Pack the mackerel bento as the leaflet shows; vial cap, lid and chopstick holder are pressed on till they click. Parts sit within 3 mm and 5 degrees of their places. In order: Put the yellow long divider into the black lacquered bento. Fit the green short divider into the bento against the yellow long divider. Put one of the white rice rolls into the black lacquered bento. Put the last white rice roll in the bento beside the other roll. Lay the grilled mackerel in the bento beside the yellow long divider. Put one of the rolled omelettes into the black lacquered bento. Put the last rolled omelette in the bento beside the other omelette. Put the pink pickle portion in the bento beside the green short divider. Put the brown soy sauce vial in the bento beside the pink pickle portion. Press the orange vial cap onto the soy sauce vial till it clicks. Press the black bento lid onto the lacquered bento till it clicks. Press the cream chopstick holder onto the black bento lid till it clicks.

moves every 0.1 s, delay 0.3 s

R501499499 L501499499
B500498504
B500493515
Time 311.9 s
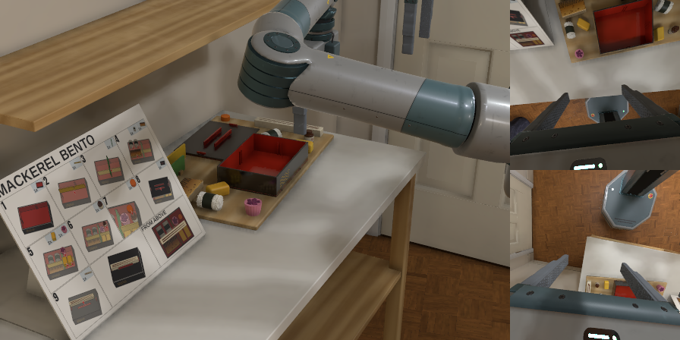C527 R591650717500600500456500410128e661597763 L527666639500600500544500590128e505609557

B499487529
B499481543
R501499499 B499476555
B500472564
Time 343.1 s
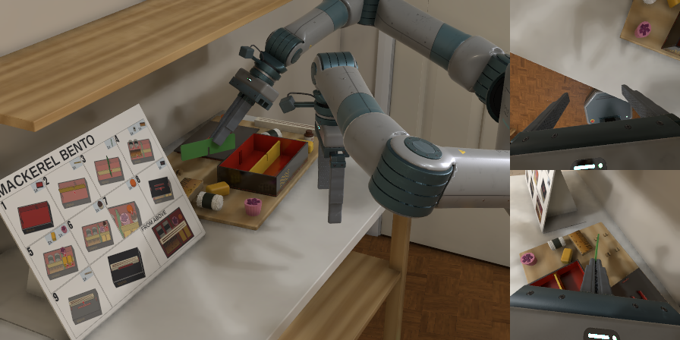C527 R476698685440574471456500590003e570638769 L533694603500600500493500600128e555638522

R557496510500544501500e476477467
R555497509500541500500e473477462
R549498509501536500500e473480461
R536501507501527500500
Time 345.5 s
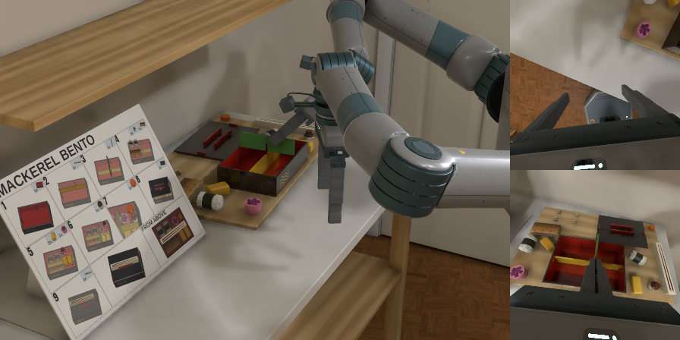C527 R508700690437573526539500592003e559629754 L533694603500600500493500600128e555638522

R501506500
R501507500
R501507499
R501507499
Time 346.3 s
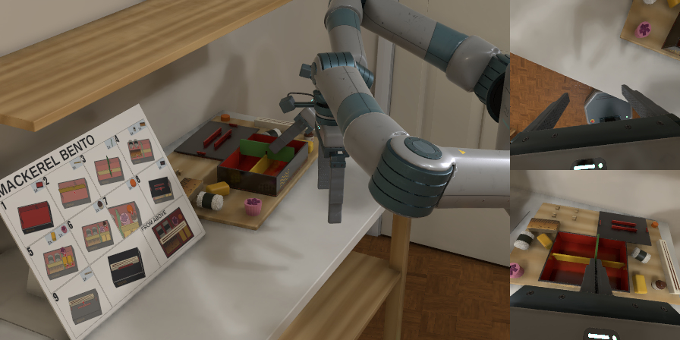C527 R508705690437573527539500592003e558632753 L533694603500600500493500600128e555638522

R501507499
R501507499
R501507499
R501506499
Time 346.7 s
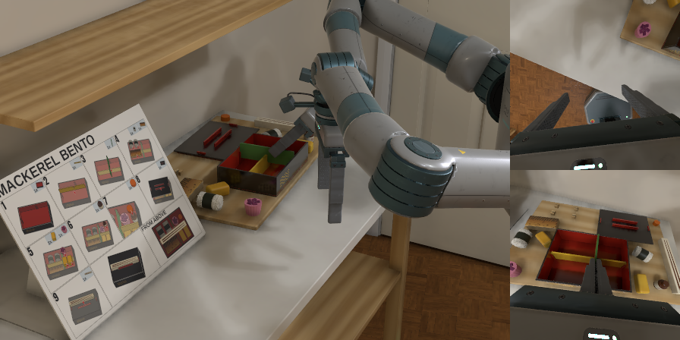C527 R508707690437573527539500592003e557633753 L533694603500600500493500600128e555638522

R501506499
R501505500
R501504500
hold
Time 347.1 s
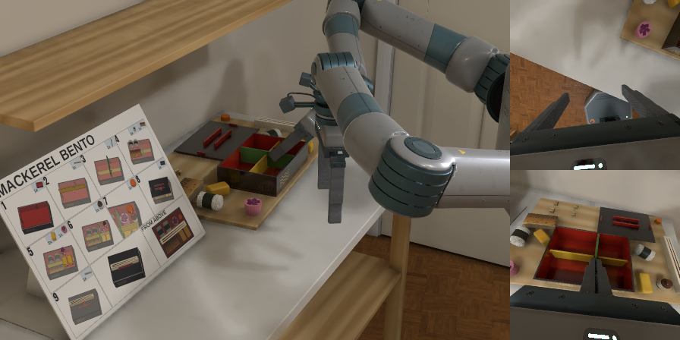C527 R508710690437573527539500592003e556634753 L533694603500600500493500600128e555638522

hold
hold
hold
R501500499
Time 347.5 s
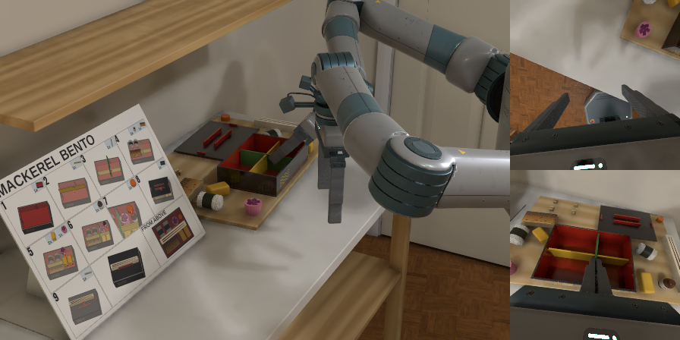C527 R508711690437573526539500592003e556636753 L533694603500600500493500600128e555638522

R501501500
hold
R501501500
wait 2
R501499500500500500500
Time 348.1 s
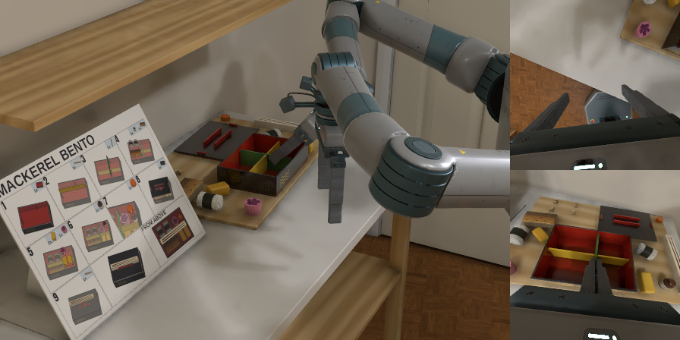C527 R508712690437573527539500592003e556636752 L533694603500600500493500600128e555638522

hold
hold
hold
R501499500500500500513
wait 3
R501497499
R501493499
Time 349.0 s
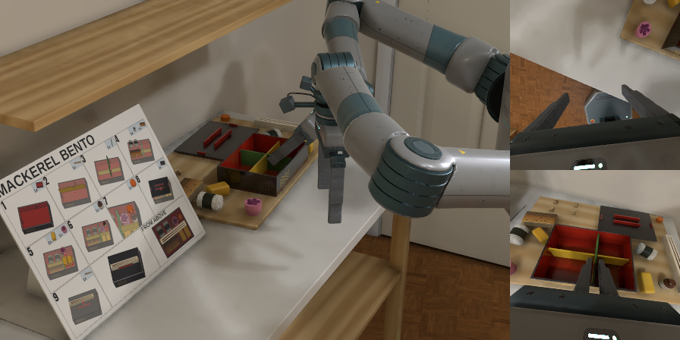C527 R508712690437573527539500592016e556636753 L533694603500600500493500600128e555638522

R500487497500500499500
R496479493499500498500
R491475485498499496500
R483479472497499494500e492484480
R476486461496499491500
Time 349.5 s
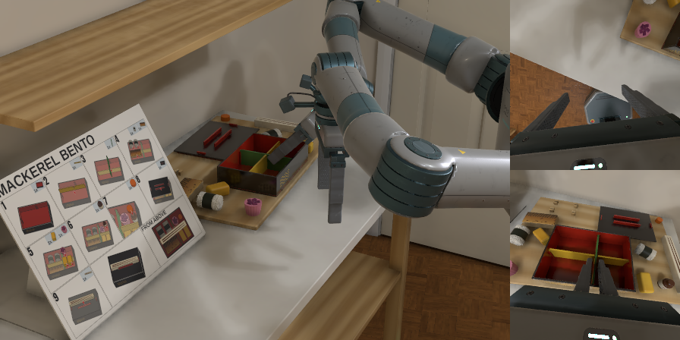C527 R508710690437573527539500592016e556635753 L533694603500600500493500600128e555638522

R470493452496500489500
R467497447495500488500
R465498444494500488500
R465499443494499487526e475503449
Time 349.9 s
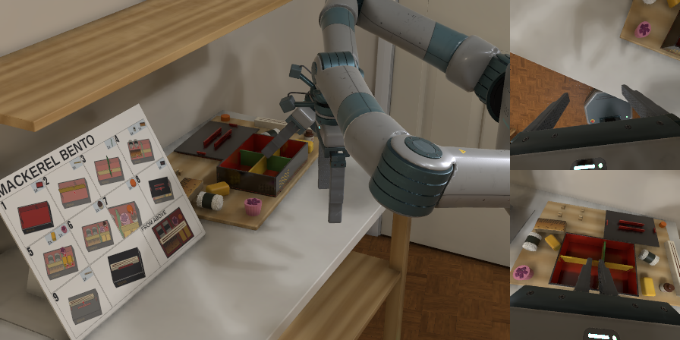C527 R504704685441577525538500592016e554630748 L533694603500600500493500600128e555638522

R465499443494499487500
R466499444494499488500
R467500447494499489500
R471500453495499490500
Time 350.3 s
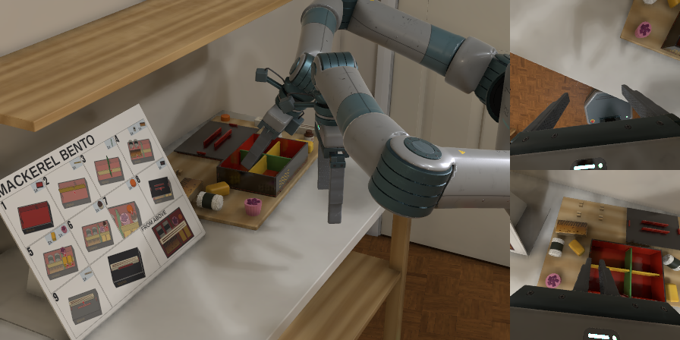C527 R492704666454586520539499592034e546630733 L533694603500600500493500600128e555638522

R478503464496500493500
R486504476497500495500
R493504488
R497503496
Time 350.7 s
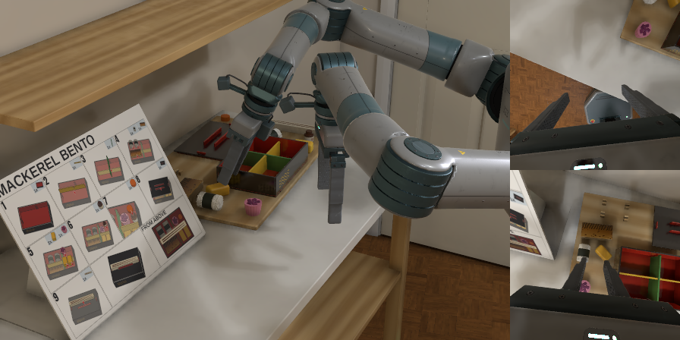C527 R481704649466593515538499592042e539632716 L533694602500600500493500600128e555638522

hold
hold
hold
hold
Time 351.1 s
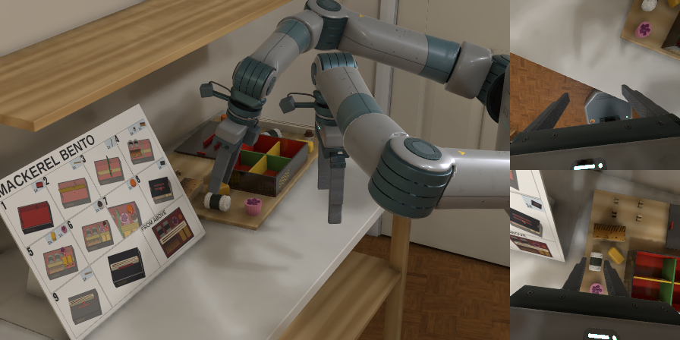C527 R477705643471595513538499592042e537635709 L533694602500600500493500600128e555638522

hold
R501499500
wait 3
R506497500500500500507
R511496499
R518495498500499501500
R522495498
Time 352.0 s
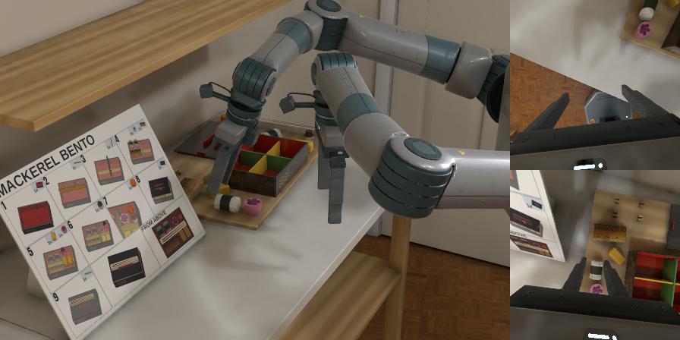C527 R477705643471595512538500592042e537635709 L533694602500600500493500600128e555638522

R521498498
R516500499
R510502499
R505502499
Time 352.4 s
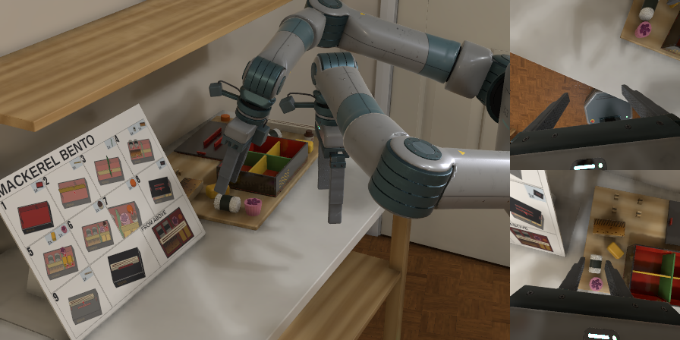C527 R481704642470595512537500593049e538634711 L533694602500600500493500600128e555638522

hold
hold
hold
hold
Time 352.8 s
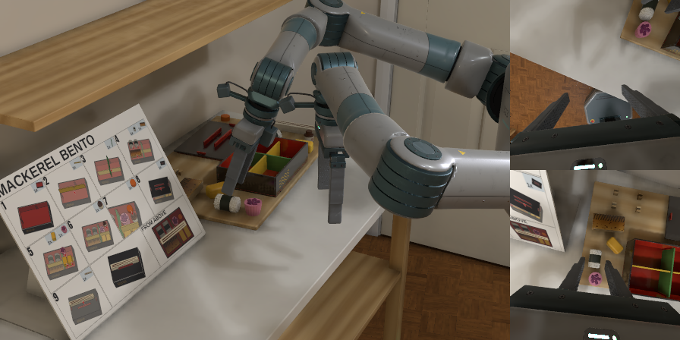C527 R485705642470595512537500593049e538633712 L533694602500600500493500600128e555638522

hold
R500503501500499500500
R498508502
R496516503500498500500
R493522504
R492525504e496514499
R493524503
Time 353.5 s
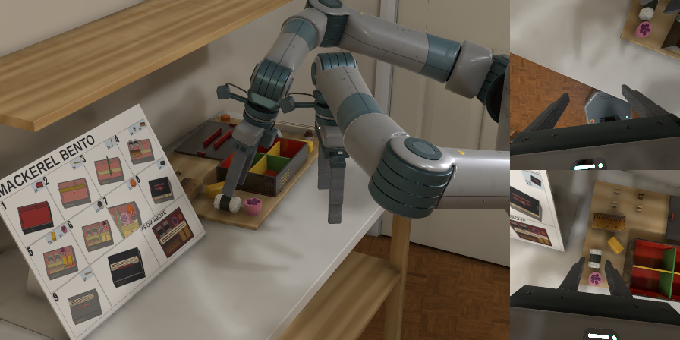C527 R485706642470595512537500593049e538634712 L533694602500600500493500600128e555638522

R495518502
R497511501
R499505501
hold
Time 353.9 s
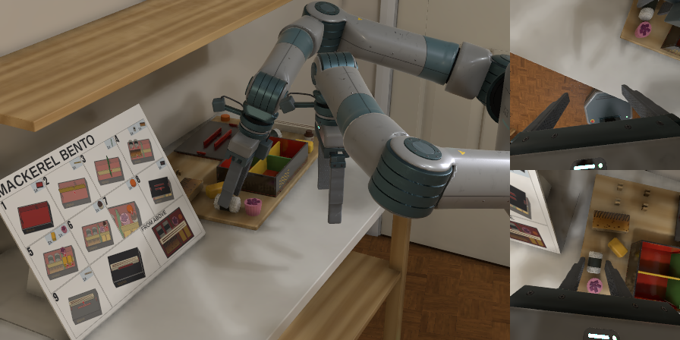C527 R482714643470595512536500593049e537638712 L533694602500600500493500600128e555638522

hold
hold
R501499501500500500479
hold
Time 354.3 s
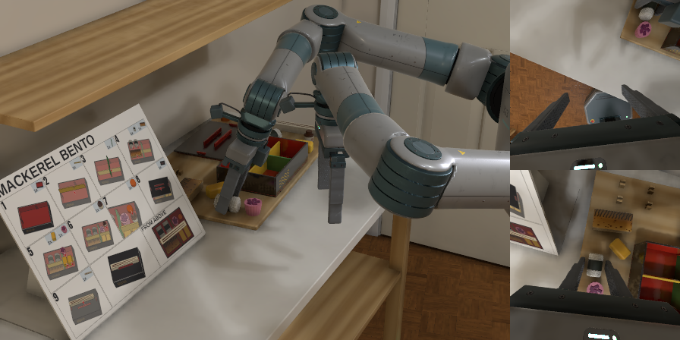C527 R481717643470595512535500594049e536639712 L533694602500600500493500600128e555638522

hold
R501499500
R501498500
R501494500
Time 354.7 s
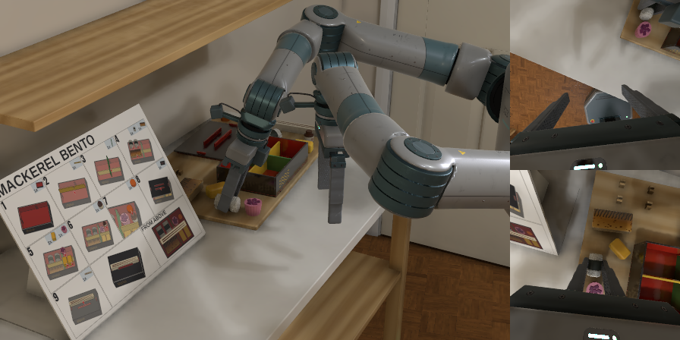C527 R481717643470595512535500594030e536640712 L533694602500600500493500600128e555638522

R501487500
R501475500
R502466502
R503462510
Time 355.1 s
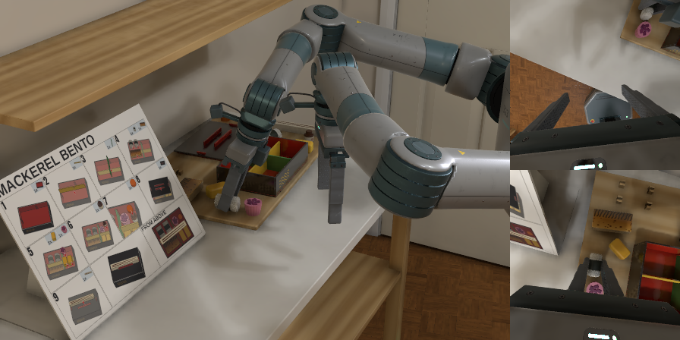C527 R481716643470595512535500594029e536639712 L533694602500600500493500600128e555638522

R505466521500501500500
R507475536
R508485550500502500500
R510492560
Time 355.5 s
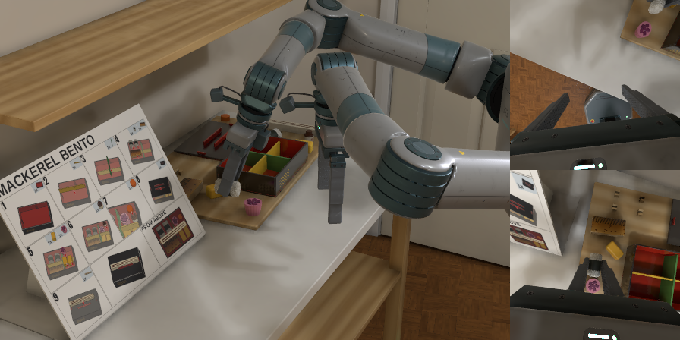C527 R482706645470595511535500594029e538635713 L533694602500600500493500600128e555638522

R511495564500502500500e521500554
R511498559500502500500e521501549
R510500549
R507502533
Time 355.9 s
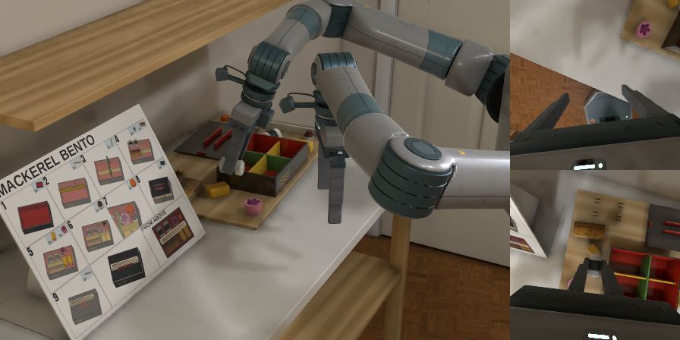C527 R484701660470595512537500593029e542632726 L533694602500600500493500600128e555638522

R504503519500501499500
R502503509
R502503503
hold
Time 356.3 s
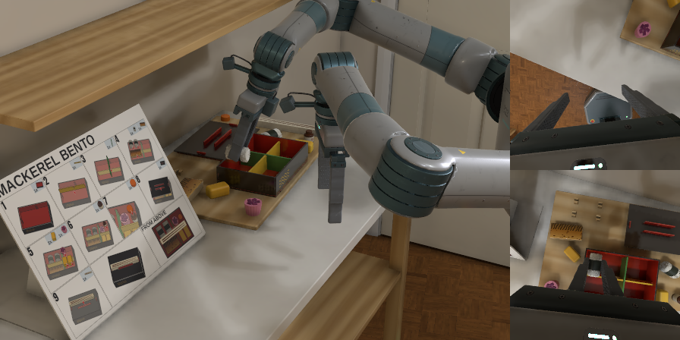C527 R487702675470595512538501592029e549633740 L533694603500600500493500600128e555638522

hold
R501499500
hold
hold
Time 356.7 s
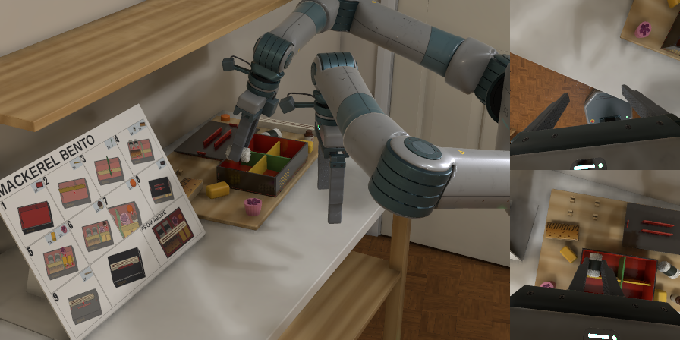C527 R487703677471595512539500592029e549633742 L533694603500600500493500600128e555638522

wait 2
R501500500
R501502500
R500508499
R500514499501501501500
R501521499
R501525500
R501524500500500500500
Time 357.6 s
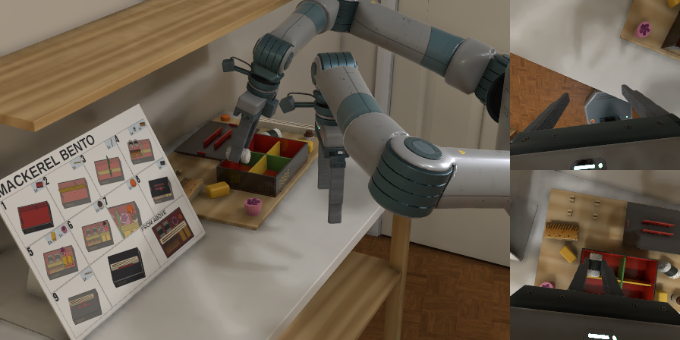C527 R487704677471595512539500592029e549634742 L533694603500600500493500600128e555638522

R501521500
R501515500
R501509500
hold
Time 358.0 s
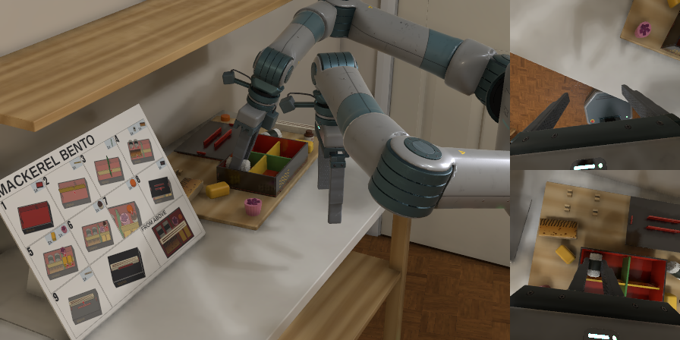C527 R487711677470595513539500592029e548638742 L533694603500600500493500600128e555638522

hold
hold
hold
R501499500500500500509
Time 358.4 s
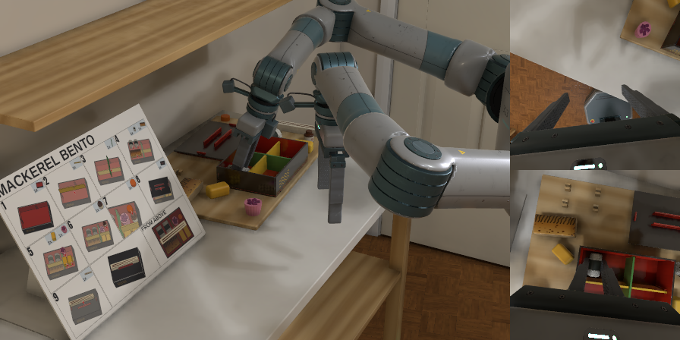C527 R487716677470595513539500592029e547640742 L533694603500600500493500600128e555638522

hold
hold
hold
R501496499
R501491499
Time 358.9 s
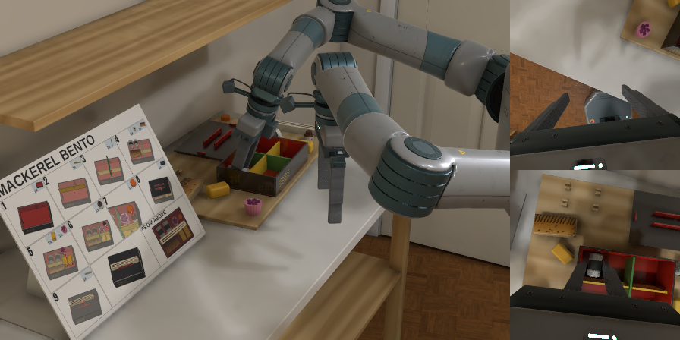C527 R487716677470595513539500592038e547640742 L533694603500600500493500600128e555638522

R502481501500499501500
R503471504500497501500e507485505
R506467513500493501500
R510471524501487502500
R515480537501480503500
